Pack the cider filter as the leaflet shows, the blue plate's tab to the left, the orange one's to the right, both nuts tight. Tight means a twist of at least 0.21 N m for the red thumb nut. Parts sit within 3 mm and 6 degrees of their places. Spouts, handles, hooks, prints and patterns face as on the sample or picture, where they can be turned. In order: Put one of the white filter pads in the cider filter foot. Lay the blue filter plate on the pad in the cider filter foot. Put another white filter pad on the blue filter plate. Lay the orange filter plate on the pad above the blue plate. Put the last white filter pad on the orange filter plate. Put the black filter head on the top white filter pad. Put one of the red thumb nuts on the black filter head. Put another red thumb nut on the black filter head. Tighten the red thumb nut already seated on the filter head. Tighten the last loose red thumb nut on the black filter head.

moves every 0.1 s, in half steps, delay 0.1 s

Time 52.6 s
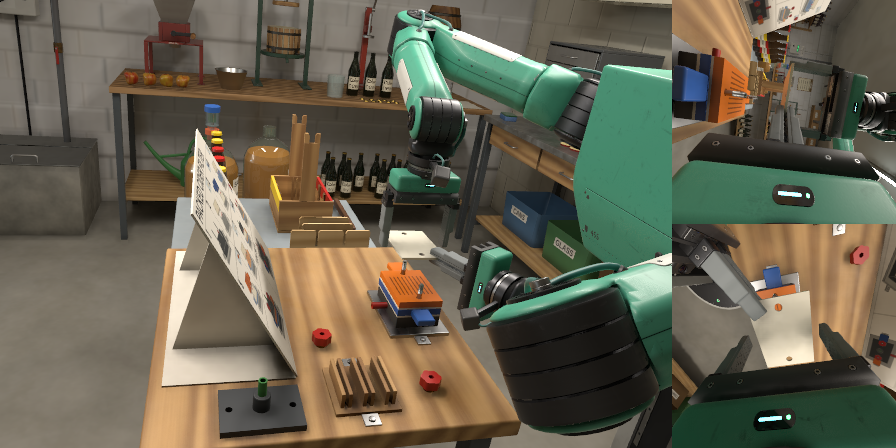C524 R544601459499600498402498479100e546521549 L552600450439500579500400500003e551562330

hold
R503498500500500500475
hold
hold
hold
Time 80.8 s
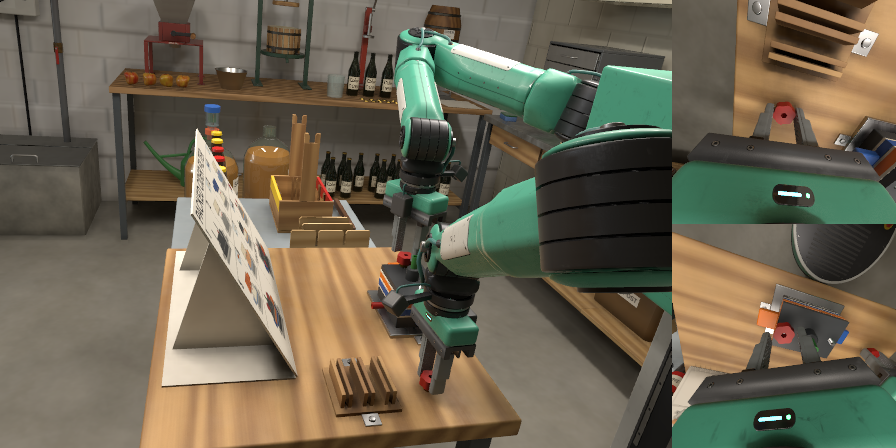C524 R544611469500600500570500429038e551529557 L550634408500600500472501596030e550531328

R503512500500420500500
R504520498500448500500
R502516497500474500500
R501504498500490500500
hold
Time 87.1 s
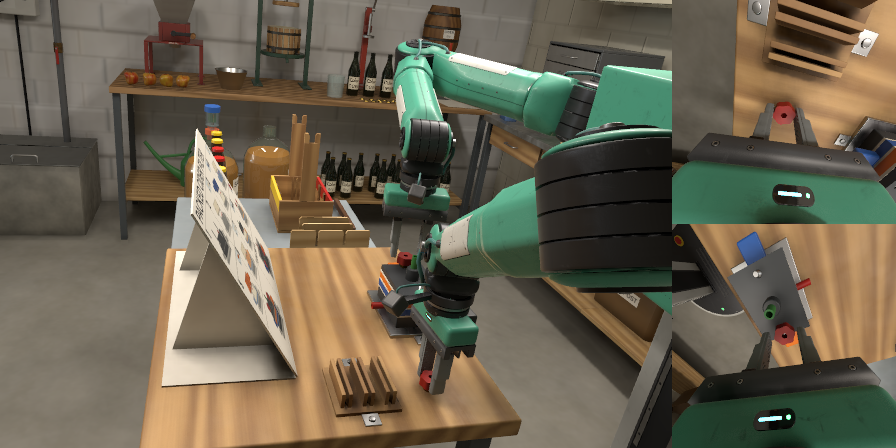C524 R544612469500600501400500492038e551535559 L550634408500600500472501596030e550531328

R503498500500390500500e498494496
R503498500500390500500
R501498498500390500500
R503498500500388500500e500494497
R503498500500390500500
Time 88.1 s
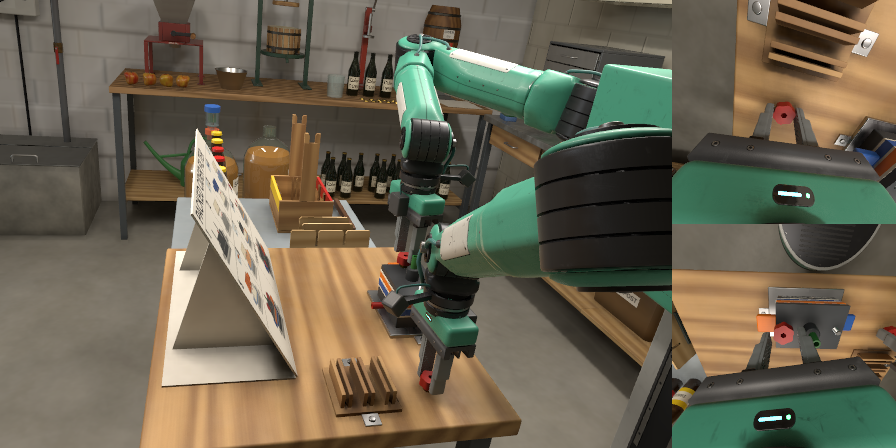C524 R544612469500600500549500413038e551533558 L550634408500600500472501596030e550531328

R503516500500432500500
R502520501500460500500
R501512498500484500500
R501502498
hold
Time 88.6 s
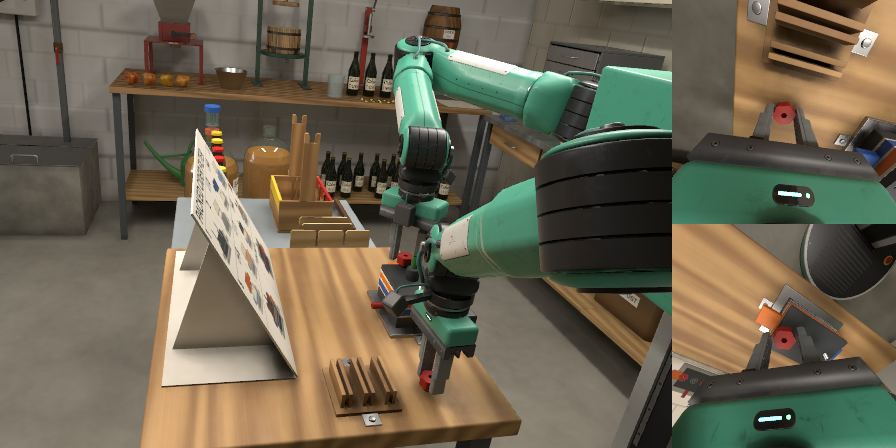C524 R544615470500600500582500442038e551534558 L550634408500600499472501596030e550532328

R503498500500500500462
hold
hold
R501498498
R501498498502522501500
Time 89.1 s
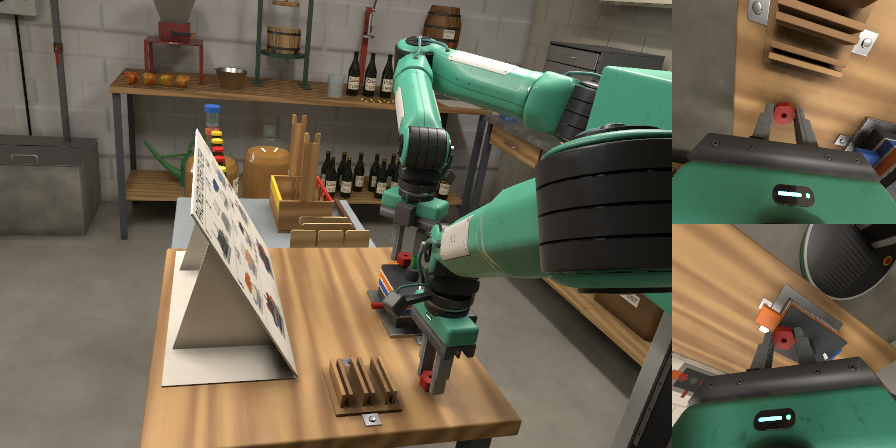C524 R544615470500600500582500442030e551534558 L550634408500600500472501596030e550532328

R501498498502560501500e497498500
R501498498500590500500
R501498498502604501500
R501498498502610501500e497504500
R501498498502612501500
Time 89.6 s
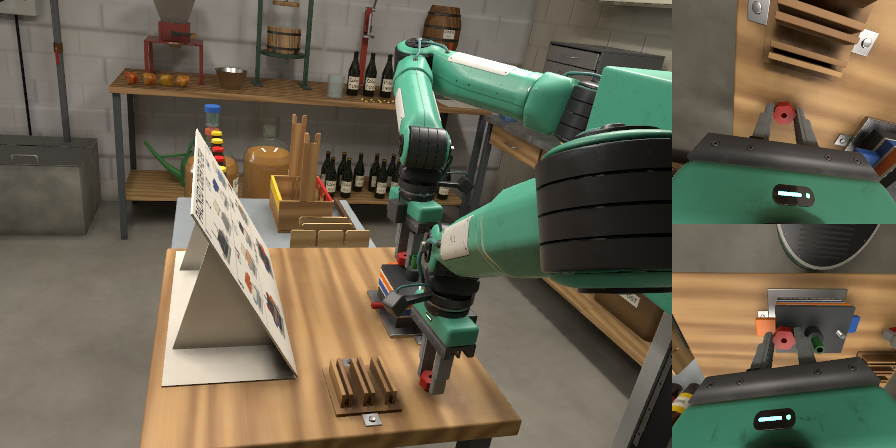C524 R544615470500600500528500404030e551535558 L550634408500600499472501596030e550532328

R501498498502610501500
R501498498502612501500e497504498
R501498498502610501500
R501496498501610498500
R501496498501612498500e498508496
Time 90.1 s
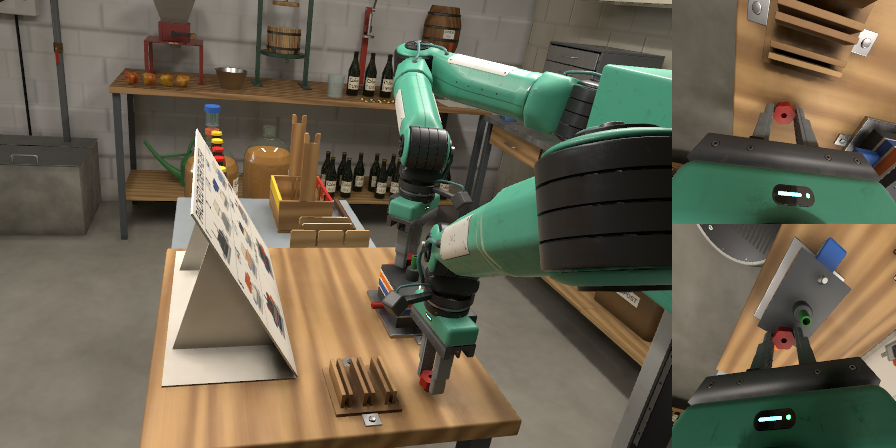C524 R544615470500600500434500425030e551536559 L550634408500600499472501596030e550531328

R501496498503612500500
R501496498503612500500
R501496498500612500500e500502500
R503496500500610500500
R503496500501610498500
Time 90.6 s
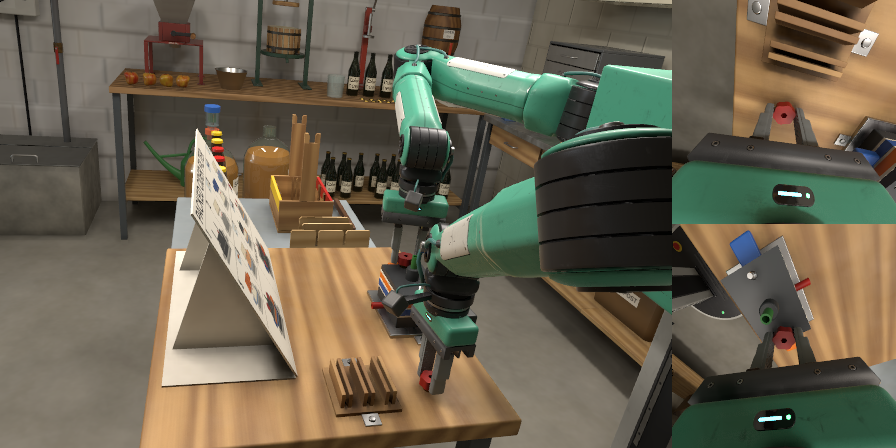C524 R544615470500600500401500516030e551538559 L550634408500600499472501596030e550531328

R503496500501612498500
R503496500500612500500e500504500
R503496500500612500500
R503496500500612500500
R503496500500612500500e500510497
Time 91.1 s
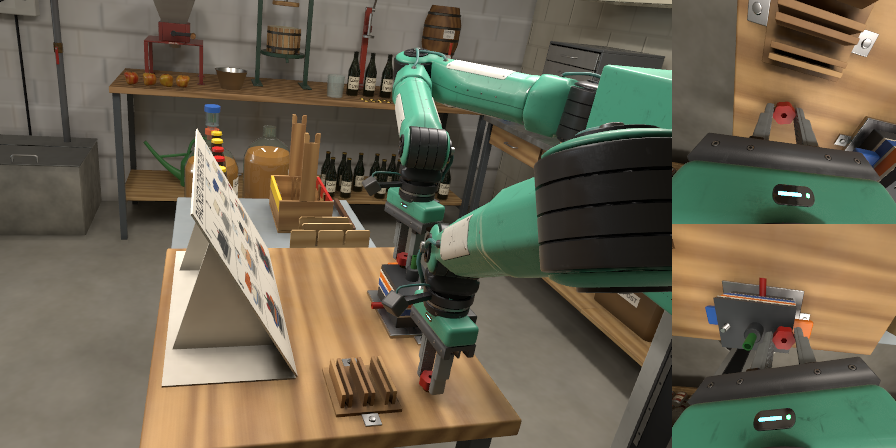C524 R544615470500600500461500592030e552540559 L550634408500600500472500596030e550531328

R503496500500612500500
R501496498500610500500e498506499
R501496498500612500500
R502496497500608500500e497504498
R502496497500606500500
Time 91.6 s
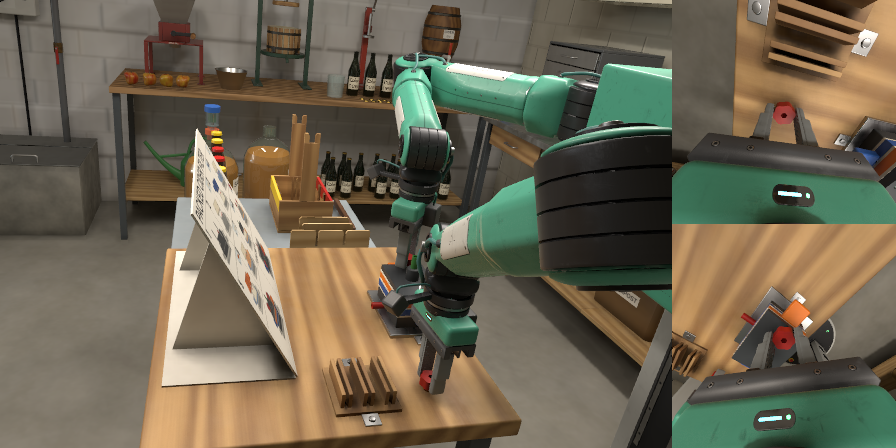C524 R544615470500600500557500582030e552543560 L550634408500600499472501596030e550531328

R502496497500580500500
R501496498500540500500
hold
hold
hold
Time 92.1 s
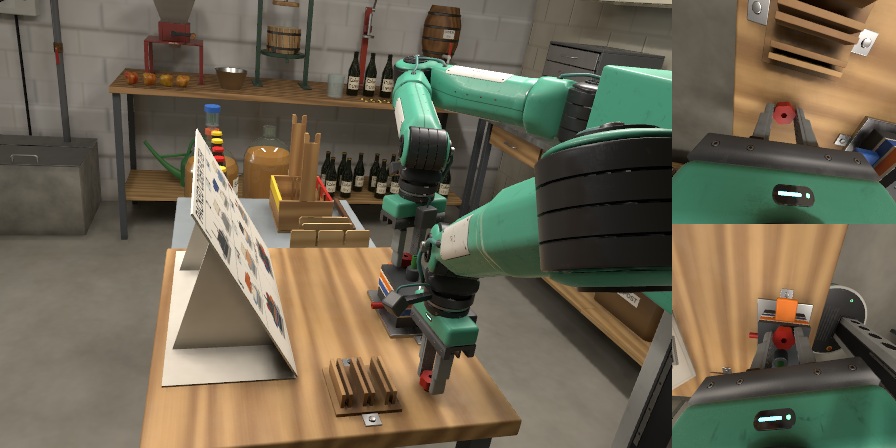C524 R544615470500600501587500549030e552544560 L550634408500600500472501596030e550531328

R502496497500500500510
R502496497500500500508
hold
R503498500
R503492500500490500500
R503480500500474500500
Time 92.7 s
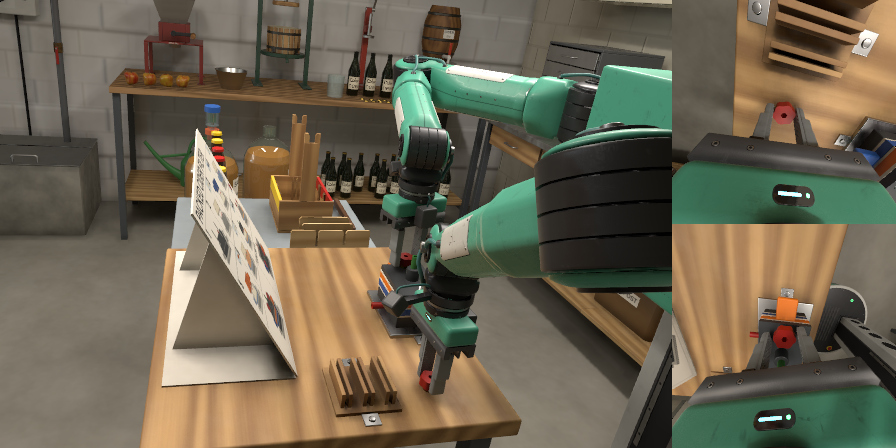C524 R544615469500600500587500548038e552544560 L550634408500600500472501596030e550531328

R503478500500448500500e500480497
R504488498500416500500
R502496497500396500500
R503500500500388500500
R503498500500388500500e498492496
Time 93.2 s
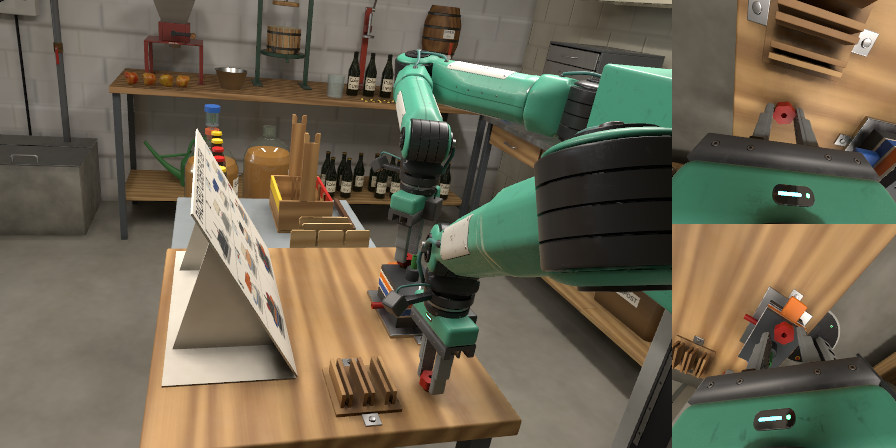C524 R544612469500600500547500588038e552541560 L550634408500600500472501596030e550531328

R503498500500386500500
R502496497500386500500
R501498498500388500500e498494499
R503498500500386500500
R503498500500386500500e498492499
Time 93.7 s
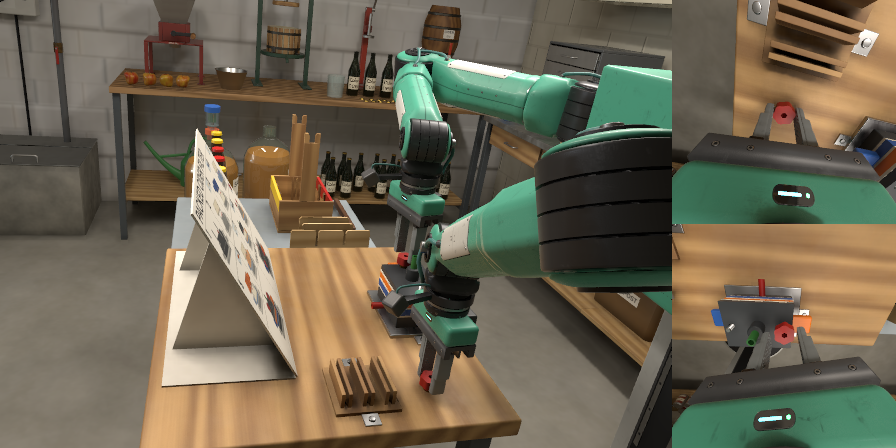C524 R544612470500600500450500586038e552540560 L550634408500600500472501596030e550532328

R501496498500386500500
R501498498500388500500e497490498
R503500500500388500500
R501498498500388500500
R504498498500386500500e499494502
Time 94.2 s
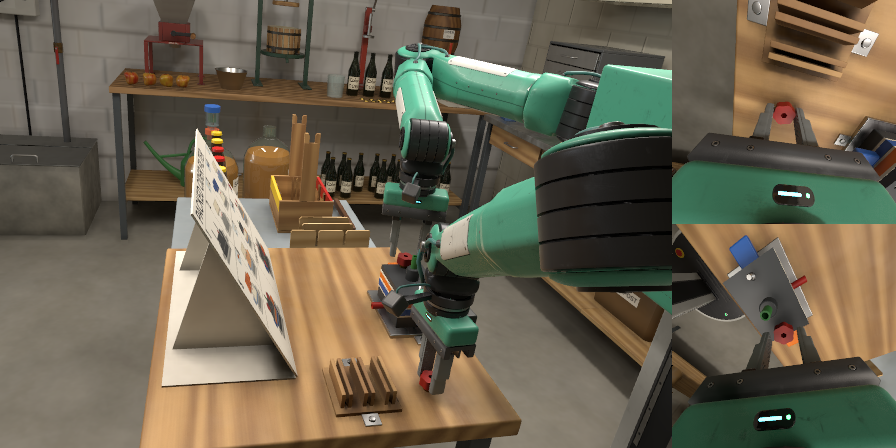C524 R544612470500600501400500501038e552538559 L550634408500600500472501596030e550531328

R504498498500388500500
R501498498500386500500
R501498498500388500500e498492499
R503498500500388500500
R503498500500388500500
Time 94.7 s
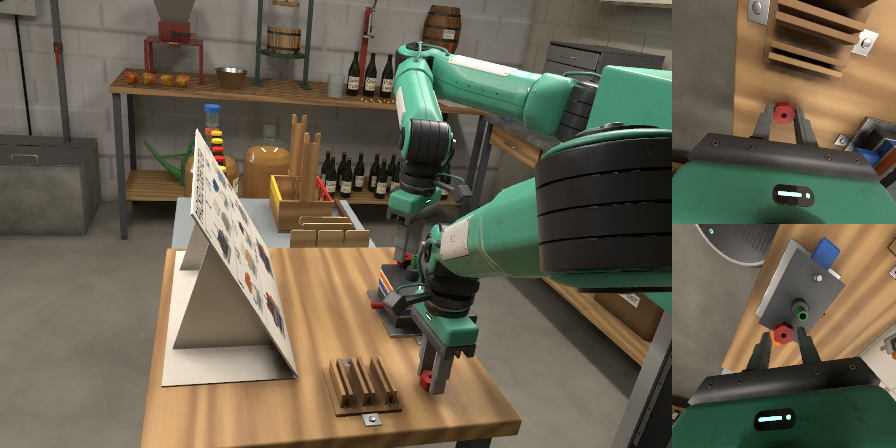C524 R544612470500600500447500415038e552536559 L550634408500600500472501596030e550532328

R501498498500386500500e498492499
R501498498500386500500
R502498497500386500500
R504498498501388498500e495494494
R503506500500404500500
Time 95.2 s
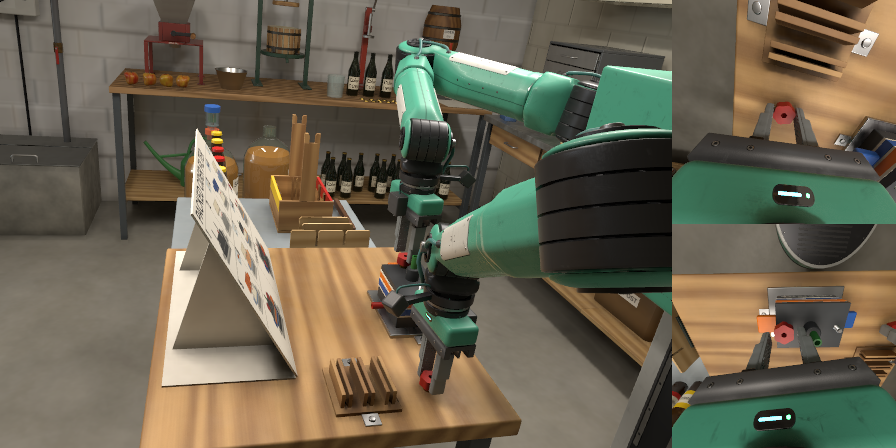C524 R544612470500600500546500411038e552535559 L550634408500600500472501596030e550532328

R503518500500430500500
R503520500500458500500
R501510498
hold
hold
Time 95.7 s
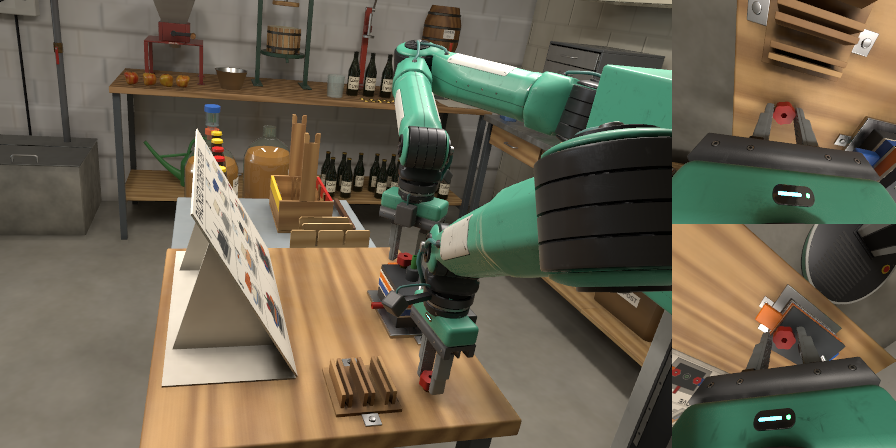C524 R544615470501600500586500448038e551536558 L550634408500600499472501596030e550531328

R503498500502500501462
hold
R501498498
hold
R501498498500522500500
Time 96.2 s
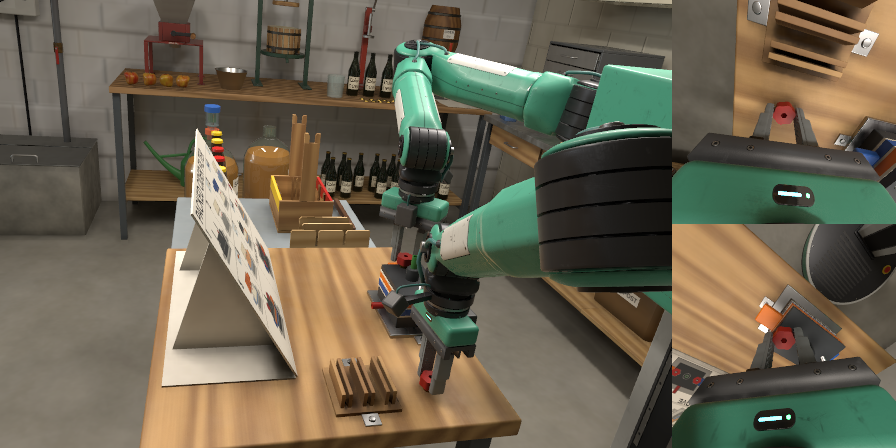C524 R544615470500600501586500448030e551536558 L550634408500600500472501596030e550531328

R501498498500560500500e498500496
R501498498500592500500
R501498498500604500500
R501498498500610500500e500506497
R501498498500610500500
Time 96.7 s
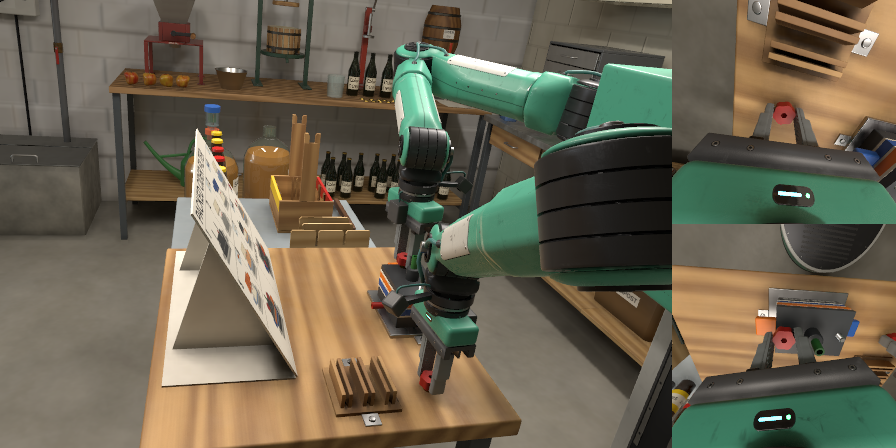C524 R544615470500600500535500406030e551537559 L550634408500600500472501596030e550531328

R501498498502610501500
R501498498502612501500
R501498498502612501500e497502498
R501498498502612501500
R501496498502612501500
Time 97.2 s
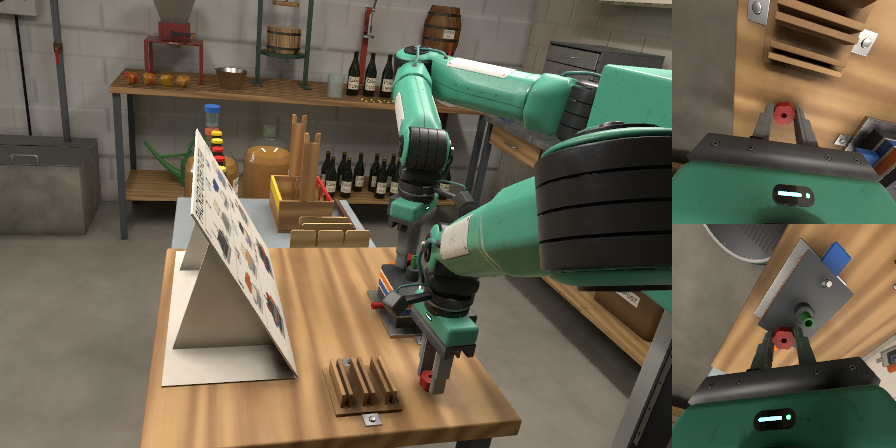C524 R544616470500600500439500421030e551539559 L550634408500600499472501596030e550531328

R501496498502610501500
R501496498500610500500e500508497
R501496498501612498500
R503496500501614498500e498502496
R503496500501612498500
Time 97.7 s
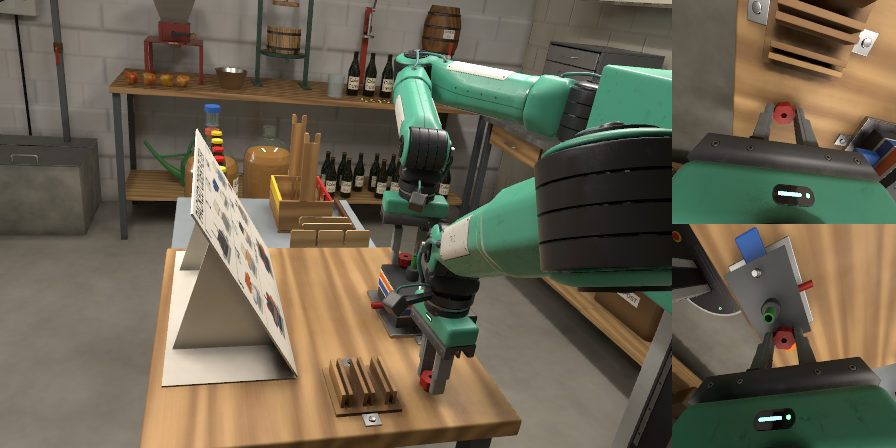C524 R544616470500600500400500509030e552541559 L550634408500600499472501596030e550531328

R503496500501610498500
R503496500501610498500e497510500
R503496500501610498500
R503496500500614500500e500504500
R503496500500612500500
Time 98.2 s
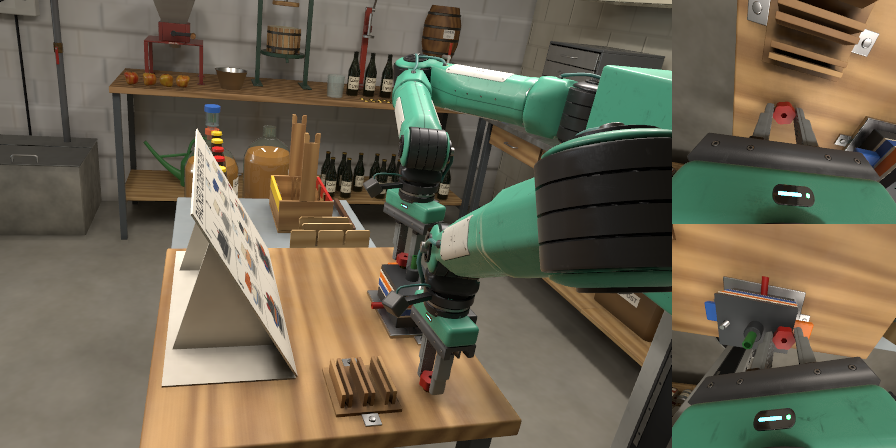C524 R544616470500600500454500589030e552543560 L550634408500600500472501596030e550531328

R503496500500612500500
R504496498500610500500e498506496
R502496497500612500500
R502496497500608500500
R502496497500604500500e498504499
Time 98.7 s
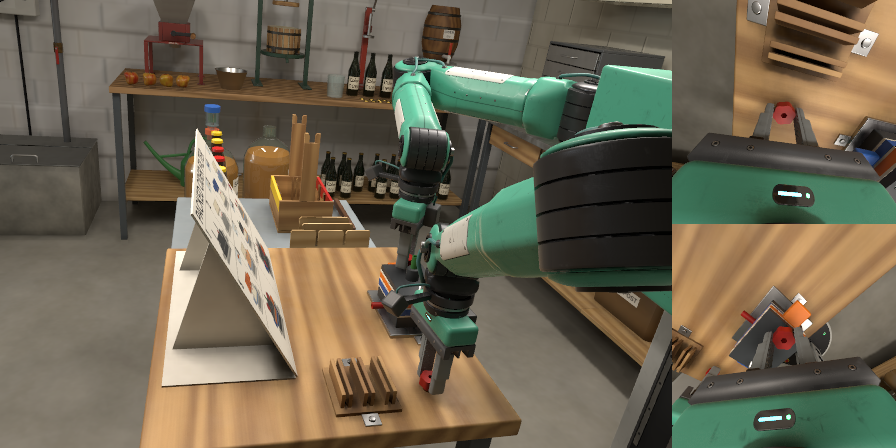C524 R544616470500600501551500586030e552545560 L550634408500600499472501596030e550531328

R502496497500580500500
R502496497500540500500
hold
hold
R502496497500500500510
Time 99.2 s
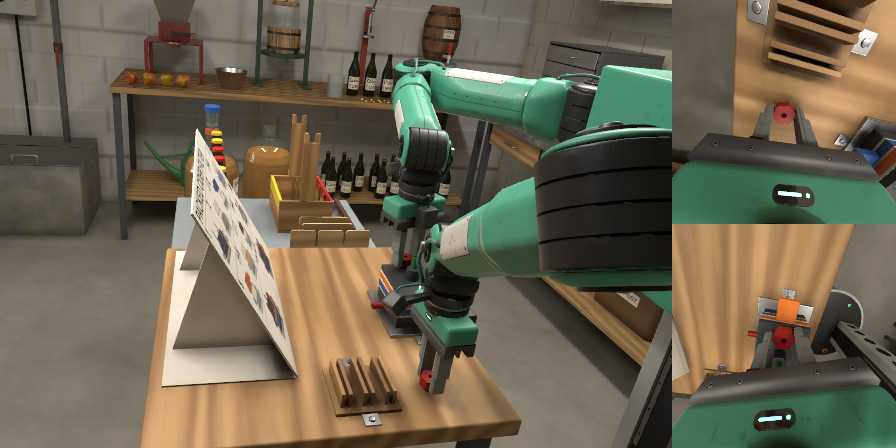C524 R544616470500600501584500554030e552546560 L550634408500600499472501596030e550531328

R502496497500500500508
hold
R503498500
R502496501500496500500
R503486500500482500500
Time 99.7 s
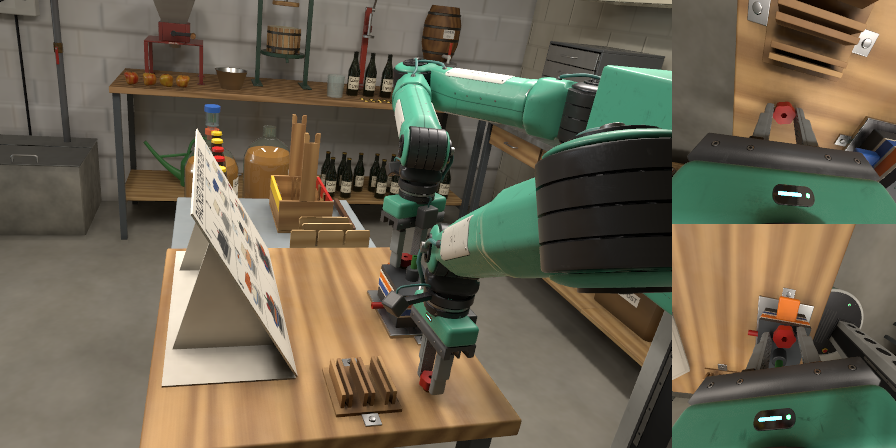C524 R544615469500600501584500554038e552546560 L550634408500600500472501596030e550531328

R503478500500464500500
R504482498500432500500
R502492497500404500500
R501498498500390500500e497490498
R501498498500386500500
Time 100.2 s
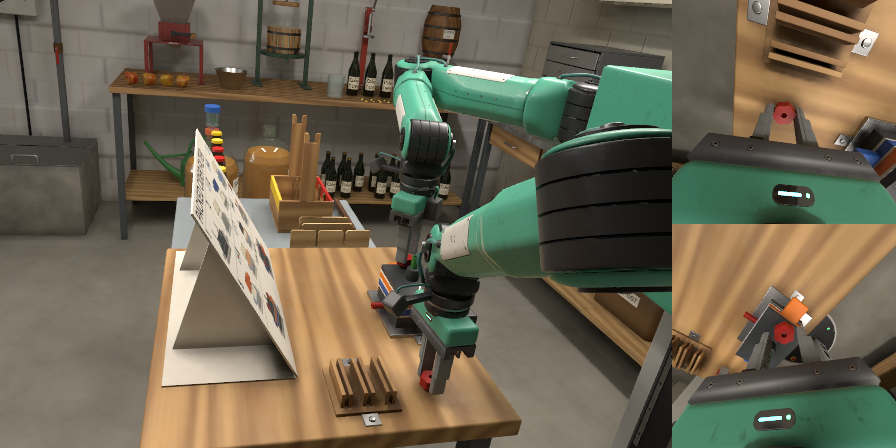C524 R544612469500600500541500591038e553544560 L550634408500600500472501596030e550532328

R503498500500388500500
R504500498500386500500e496496499
R503498500500386500500
R501498498500386500500e496490495
R501498498500388500500
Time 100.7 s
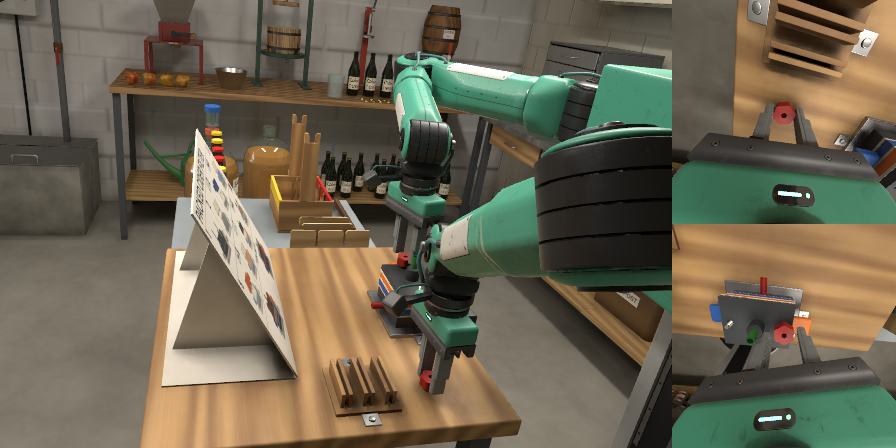C524 R544612470500600501443500582038e552542560 L550634408500600500472501596030e550531328

R501498498500386500500
R503498500500388500500e500494500 Le500500500
R503498500500386500500
R504498498500386500500
R504498498500386500500e499492502
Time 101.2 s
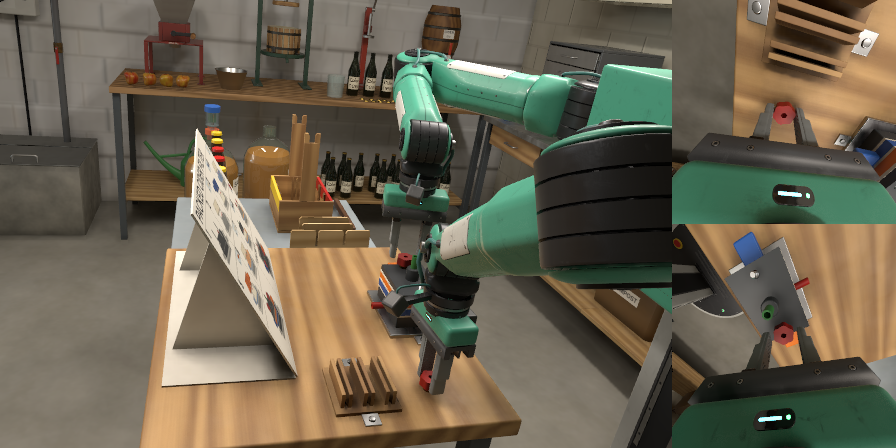C524 R544612470500600501400500494038e552541560 L550634408500600500472500596030e550531329

R501498498500388500500
R501498498500386500500
R503498500500388500500e500494500
R503498500500388500500
R501496498500388500500e498490499
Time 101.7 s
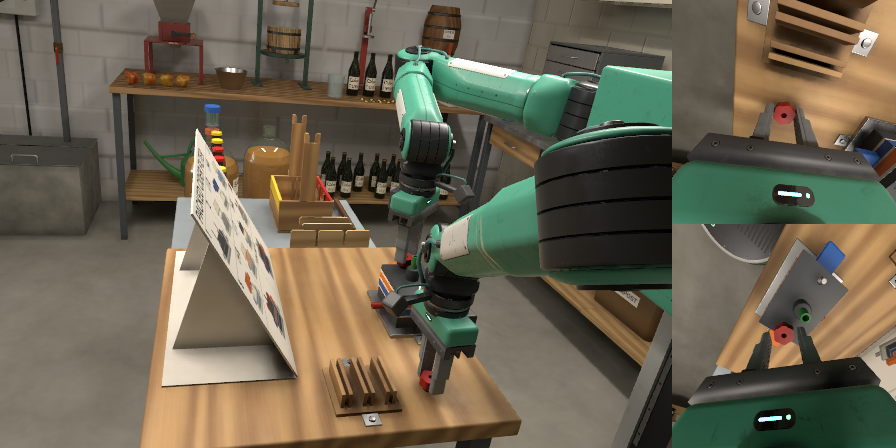C524 R544612470500600500453500412038e552539560 L550634408500600499472501596030e550531328

R501498498501386498500
R503498500500386500500
R504498498500386500500e496490495
R501498498500386500500
R501500498500392500500
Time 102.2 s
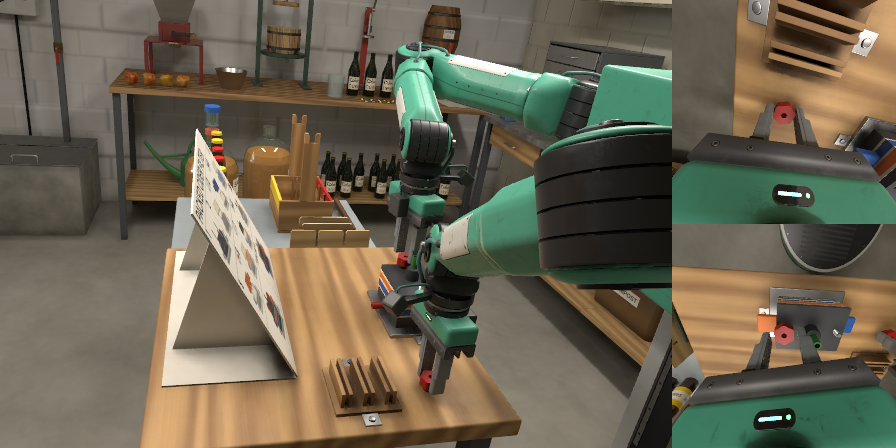C524 R544612470500600500552500414038e552537559 L550634408500600499472501596030e550531329

R503512500500416500500
R503520500500446500500
R501516498500472500500
hold
hold
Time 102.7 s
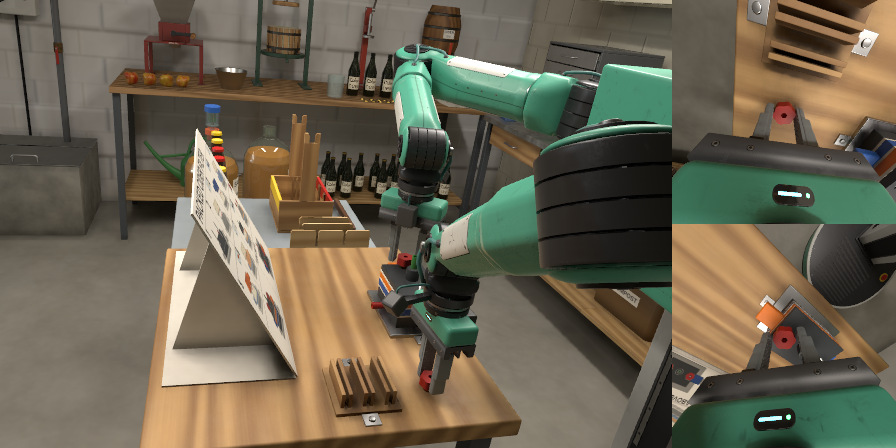C524 R544616470501600500589500455038e551538559 L550634408500600499472501596030e550531329

R504498498502500501462
hold
hold
R503498500500502500500
R503498500500508500500
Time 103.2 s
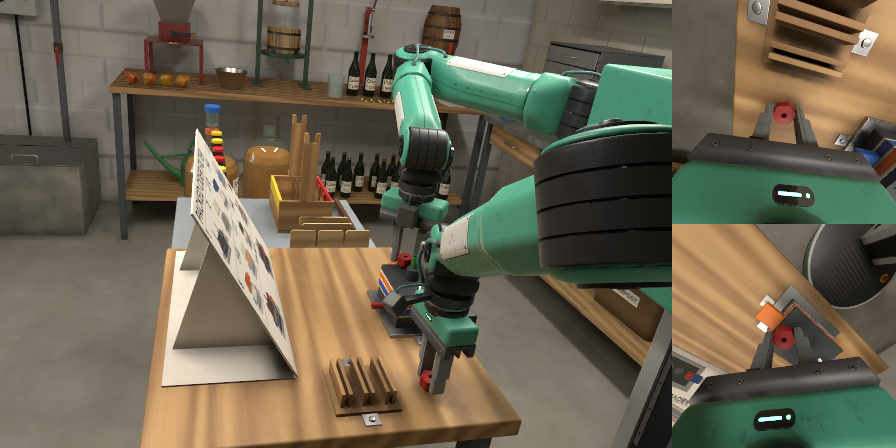C524 R544616470500600501589500455030e551538559 L550634408500600500472501596030e550531329

R501498498500540500500e498496499
R501498498500578500500
R501498498500600500500
R501498498500608500500
R501498498500610500500e500506500
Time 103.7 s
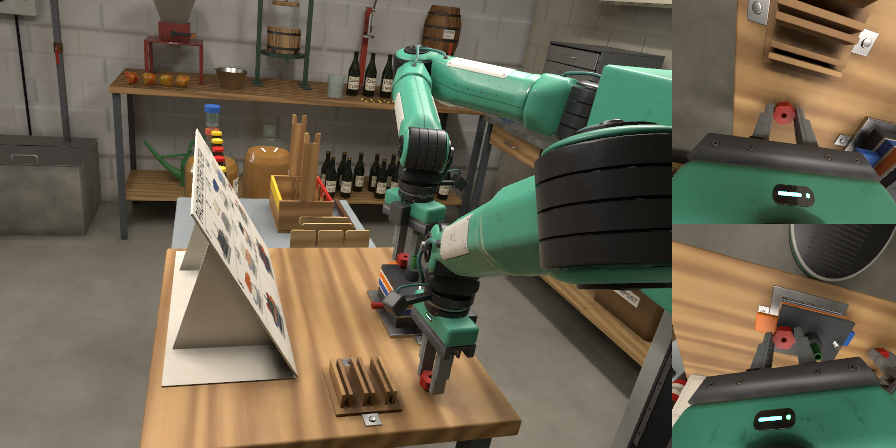C524 R544616470500600501551500414030e551539559 L550634408500600500472501596030e550531329

R501498498500612500500
R501498498500610500500
R501498498500612500500e500506497
R501498498502612501500
R501498498502610501500
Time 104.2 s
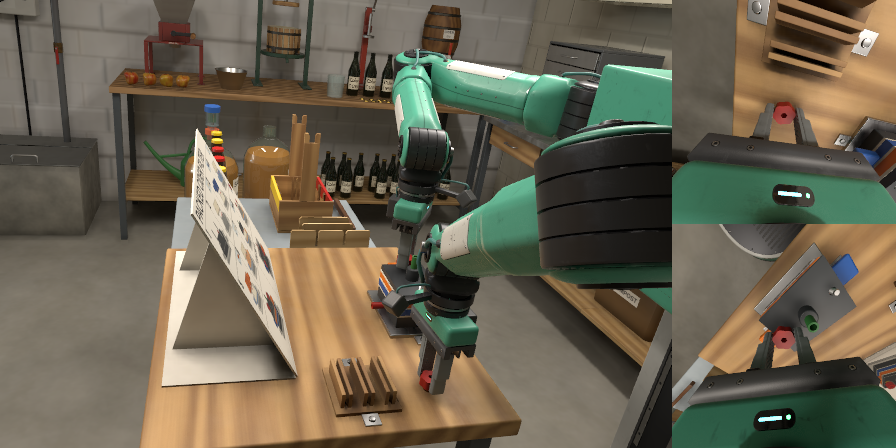C524 R544616470500600500454500411030e552541559 L550634408500600499472501596030e550531329

R501498498500612500500
R501498498500614500500e498508499
R501498498502612501500
R501498498500612500500
R501498498500612500500e500508500
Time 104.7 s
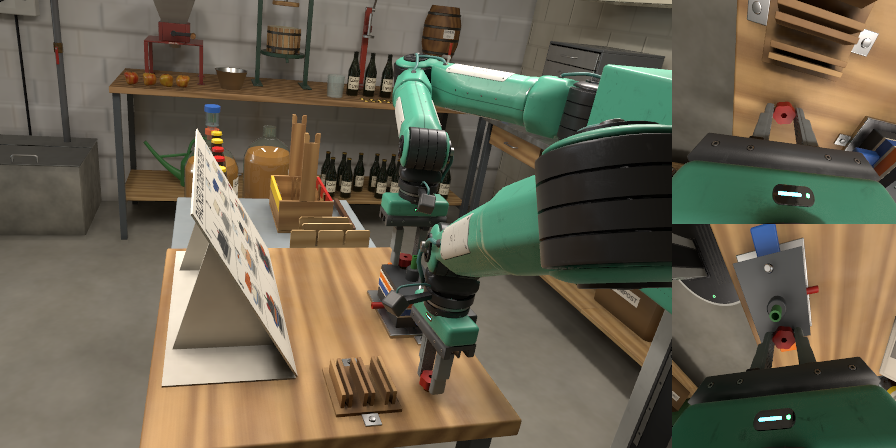C524 R544616470500600500400500492030e552543560 L550634408500600499472501596030e550531329

R501498498501610498500
R501498498501610498500
R501496498500612500500e500506500
R501496498500612500500
R501496498500610500500
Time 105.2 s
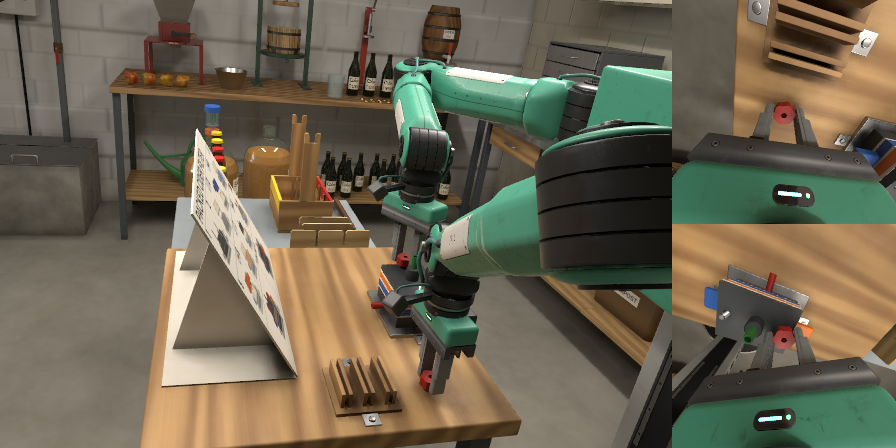C524 R544616470500600500440500580030e552545560 L550634408500600500472501596030e550531328

R501496498500610500500e500508500
R501496498500612500500
R501496498500614500500e500504500
R501496498500614500500
R502496497500612500500
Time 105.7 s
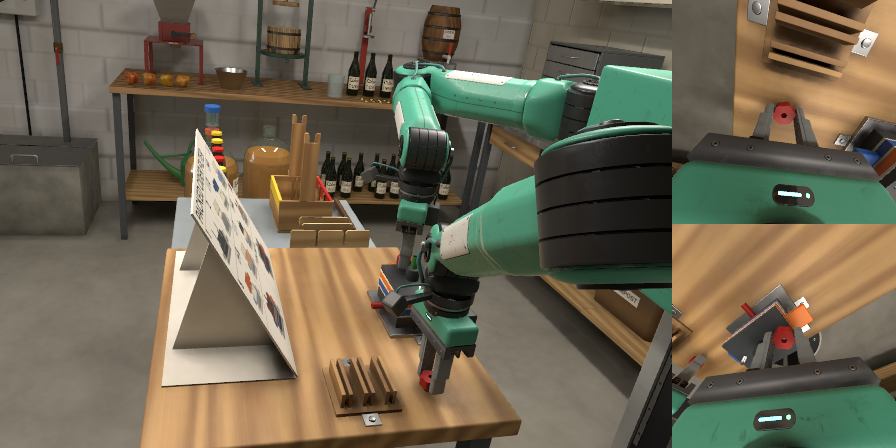C524 R544616470500600500534500594031e553547560 L550634408500600499472501596030e550531328

R504496498500600500500e500506500
R502498497500562500500
hold
R502498497500506500500
hold
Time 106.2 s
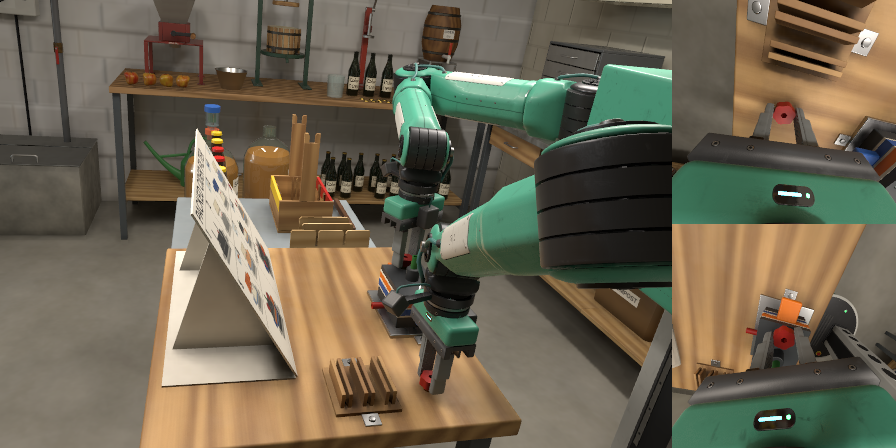C524 R544616470500600500579500562030e553549561 L550634408500600499472501596030e550531329

hold
R502498497500504500510 L503484500
R502496497500504500507 L503466500
R504488498500502500500 L502440504500498500500
R504476501 L504422515500494500500
R502458507 L504420545500478500500e497456528
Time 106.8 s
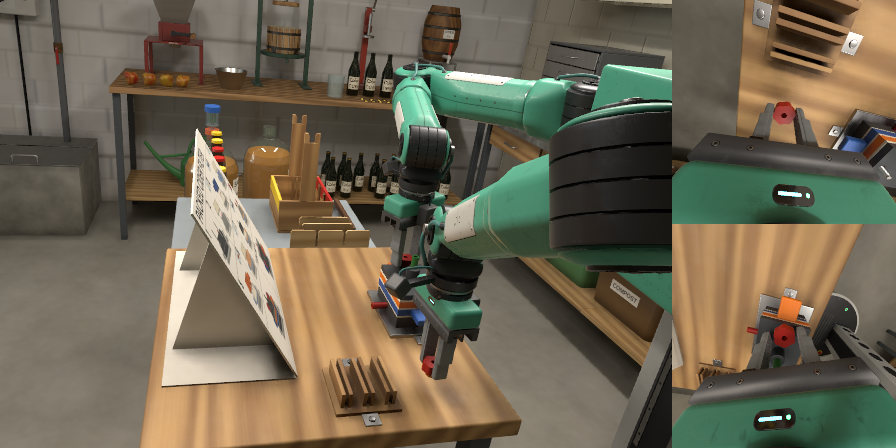C524 R544614469500600500580500560037e553548560 L549625409500600499471501596030e551527328

R500446520 L503430580500462500500e484462562
R496452556 L500442607502450501500e475472591
R491464596 L501446620502444501500e475478604
R491472620 L501452620502444501500e480484605
R490476627500500500540 L502456611502448501500e487484598
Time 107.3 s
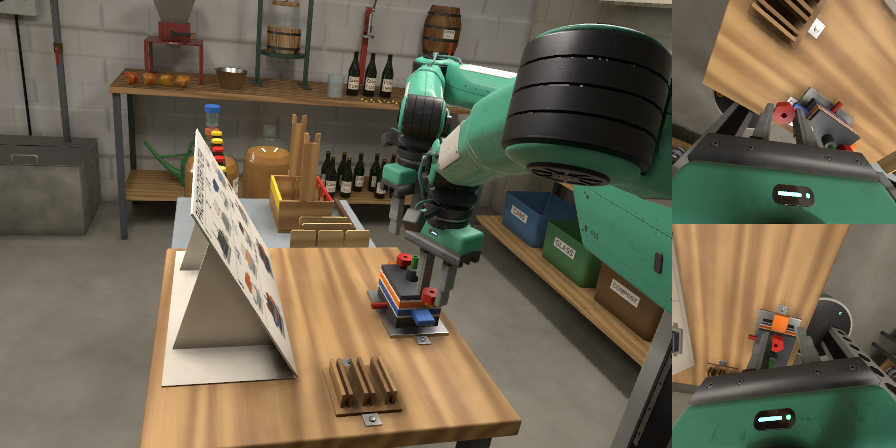C524 R542603484500600500580500560037e564543570 L549609433500600500436500577030e548518345

R489478626500500500540 L502474578502460501500
R488478623502500501540 L501494546502474501500
R488478613502500501523 L501510518
R491482600 L502514504
R496488566 L502510497
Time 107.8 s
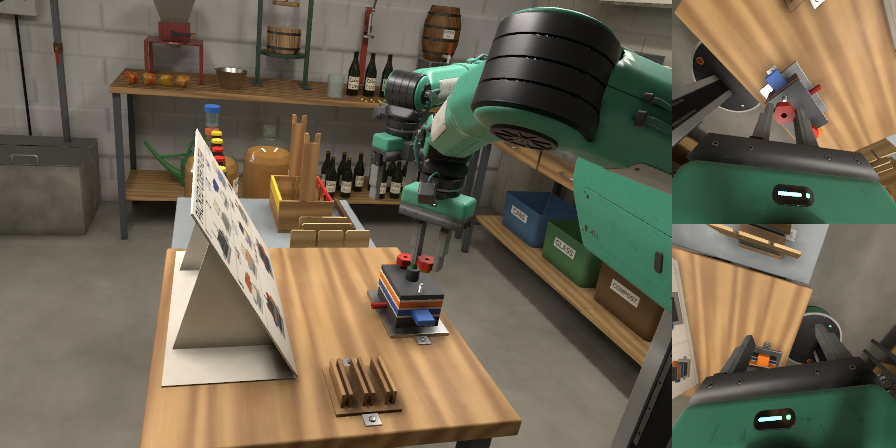C524 R540598517500600500580500560090e597542587 L549606448500600500419500558030e546516362

R498492536 L502504497
hold
R502498501
L501498498
hold
hold
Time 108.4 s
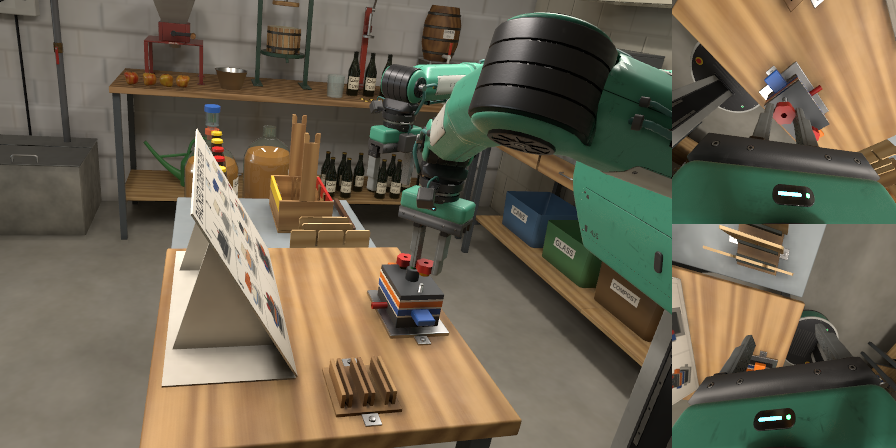C524 R539597524500600500580500560090e605543589 L549607448500600500419500558030e545517362

L501502498
L501508498
L501516498
R501496498 L501520498
L501520498
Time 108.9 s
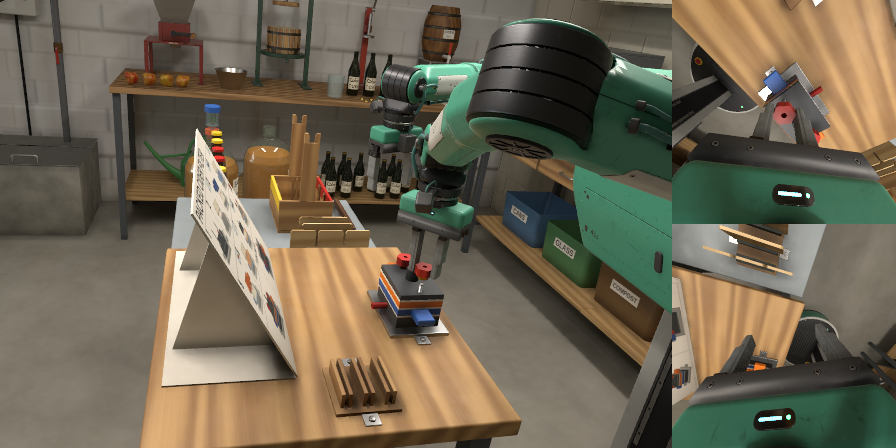C524 R539597524500600500580500560090e605543589 L549609448500600500419500558030e545518363

L503518500
L503512500
L501506498
hold
hold
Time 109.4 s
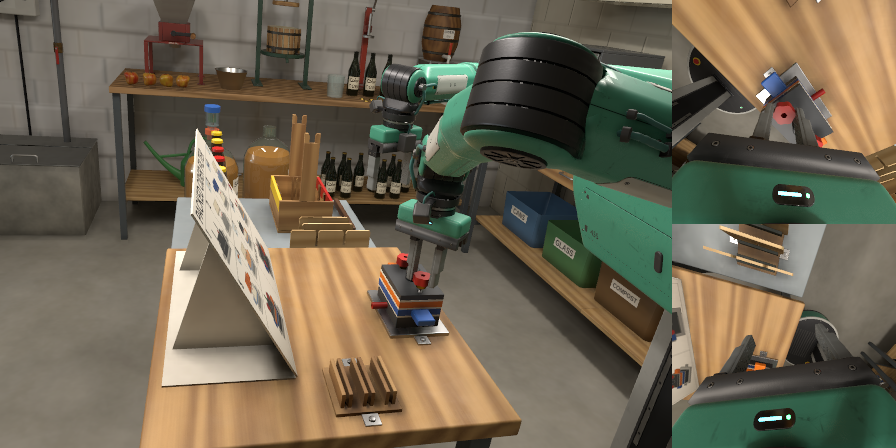C524 R539597524500600500580500560090e605543589 L549613448500600500419500558030e545521363

hold
L503502500500526500500
L503506500498558499500e498510503
L501504498498588499500
L501500498501610498500e498512496
L501500498500620497500
